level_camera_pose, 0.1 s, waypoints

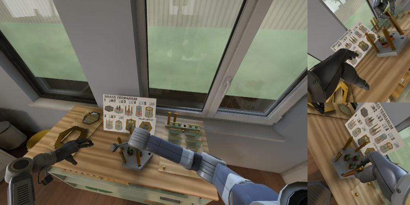R -94 602 303, 5 99 -15, -33 16 93, 5, tips 15 35 124, 24 54 126, 6 57 125, -10 43 56, -22 41 51. L -389 628 295, 19 94 28, -54 34 -77, 96, tips 15 12 123, 21 -106 124, 4 -106 125, -13 -107 122, -28 -104 102. Base. Camera 802, 0 65 76, 100 0 0
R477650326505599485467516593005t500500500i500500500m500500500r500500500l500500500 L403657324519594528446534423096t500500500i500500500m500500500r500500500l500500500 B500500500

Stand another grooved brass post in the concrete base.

R476654325504599486467515593000t501509497i498493497m500496498 L403657324519594528446533423096
